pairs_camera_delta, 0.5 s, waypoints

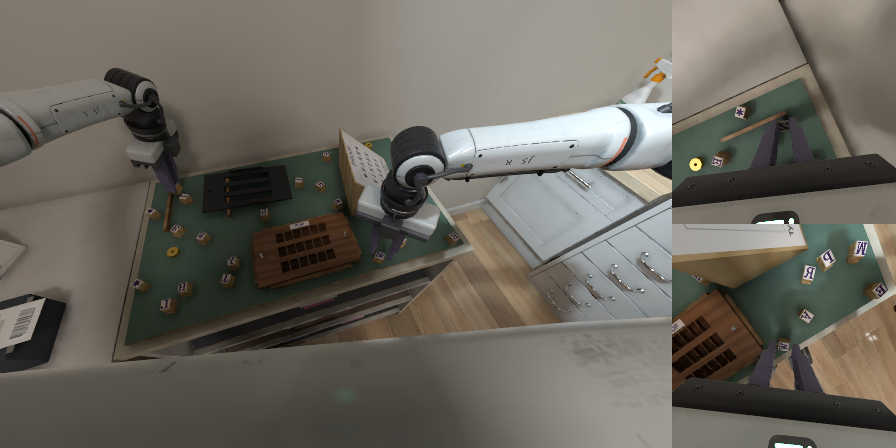R 104 59 504, 0 56 83, 91 34 -23, 29. L -458 -111 628, -29 54 79, -2 -83 56, 20. Base. Head -5 56. Camera 513, 0 -56 -83

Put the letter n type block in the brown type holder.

R: position x=+0 y=+0 z=+0 | L: position x=+119 y=-30 z=-21 rotation rx=-7.9 ry=+30.7 rz=+31.2 grip=-7
